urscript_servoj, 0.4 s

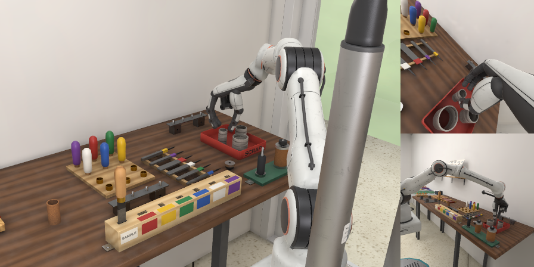R joints 41 46 61 21 67 -94, 709 -388 885, 3 1 -100, 95 30 3, 35, tips 22 38 176, 34 94 178, 9 94 177, -14 60 82, -31 59 74. Torso joints 419. Base. Camera -352 689 1512, 68 -62 -40, -66 -75 4
servoj([0.7133, 0.8073, 1.0583, 0.3639, 1.1712, -1.6337])
rq_move(190)
set_thumb([0.022, 0.038, 0.176])
set_index([0.034, 0.094, 0.178])
set_middle([0.009, 0.094, 0.177])
set_ring([-0.014, 0.060, 0.082])
set_little([-0.031, 0.059, 0.074])
set_torso([0.419])
set_base([0.000, 0.000, 0.0000])

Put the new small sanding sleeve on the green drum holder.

servoj([0.6737, 0.6709, 1.1409, 0.3275, 1.1898, -1.5607])
rq_move(186)
set_thumb([0.022, 0.037, 0.176])
set_index([0.034, 0.096, 0.178])
set_middle([0.009, 0.095, 0.177])
set_ring([-0.014, 0.059, 0.091])
set_little([-0.031, 0.057, 0.082])
set_base([0.000, 0.000, -0.0003])
